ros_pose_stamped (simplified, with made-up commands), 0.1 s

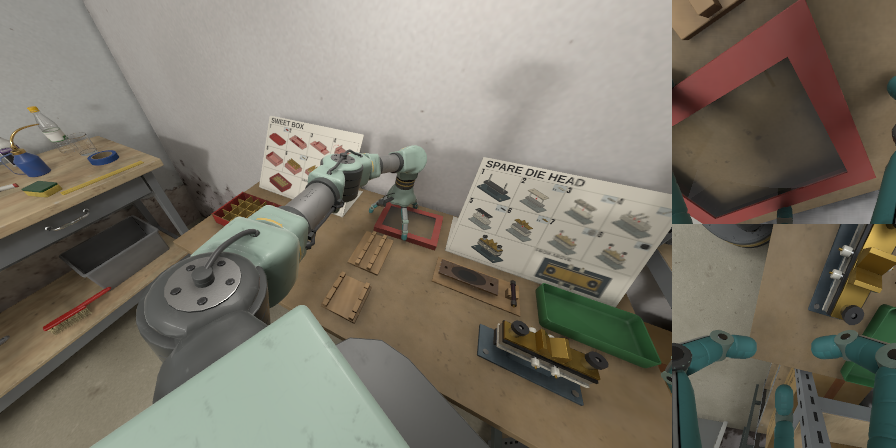R 460 -203 1040, 0 0 -100, 98 17 0, 53, tips 0 -35 136, 30 18 136, -30 17 136. L 631 413 854, 1 0 -100, -43 90 0, 142, tips 0 97 137, 87 -50 135, -88 -50 135. Base. Head 52 43. Camera 78 65 1411, 45 57 -69, 79 -62 0
right_pose: {position: {x: 0.4605, y: -0.2026, z: 1.0398}, orientation: {x: -0.643, y: -0.766, z: 0.000, w: 0.000}}
right_gripper: {position: 0.0533}
right_thumb: {thumb_x: 0.0000, thumb_y: -0.0348, thumb_z: 0.1361}
right_index: {index_x: 0.0299, index_y: 0.0175, index_z: 0.1359}
right_middle: {middle_x: -0.0298, middle_y: 0.0174, middle_z: 0.1358}
left_pose: {position: {x: 0.6313, y: 0.4129, z: 0.8538}, orientation: {x: -0.223, y: 0.975, z: -0.001, w: 0.003}}
left_gripper: {position: 0.1421}
left_thumb: {thumb_x: 0.0000, thumb_y: 0.0968, thumb_z: 0.1370}
left_index: {index_x: 0.0872, index_y: -0.0496, index_z: 0.1348}
left_middle: {middle_x: -0.0880, middle_y: -0.0497, middle_z: 0.1346}
base: {forward: 0.0000, left: 0.0000, turn_left: 0.000}
head: {pan: 0.905, tilt: 0.754}

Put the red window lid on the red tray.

right_pose: {position: {x: 0.4606, y: -0.2021, z: 1.0398}, orientation: {x: -0.643, y: -0.766, z: 0.001, w: 0.000}}
right_gripper: {position: 0.0534}
right_index: {index_x: 0.0299, index_y: 0.0173, index_z: 0.1360}
right_middle: {middle_x: -0.0298, middle_y: 0.0175, middle_z: 0.1357}
left_pose: {position: {x: 0.6277, y: 0.4144, z: 0.8699}, orientation: {x: -0.224, y: 0.975, z: 0.002, w: 0.002}}
left_thumb: {thumb_x: 0.0000, thumb_y: 0.0975, thumb_z: 0.1374}
left_index: {index_x: 0.0682, index_y: -0.0446, index_z: 0.1448}
left_middle: {middle_x: -0.0670, middle_y: -0.0427, middle_z: 0.1446}
